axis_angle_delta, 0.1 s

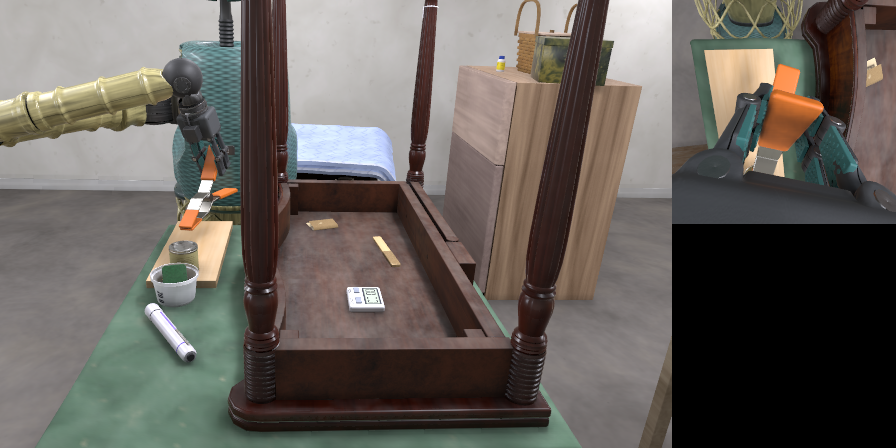R 434 5 1091, -30 22 -93, 35 93 11, 37. Camera 1775 209 1457, -93 7 -36, 6 100 4

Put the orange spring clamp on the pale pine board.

position: -2.3 -2.5 -2.9; rotation: -0.55 -0.44 0.71 7.0; gripper: 2.7
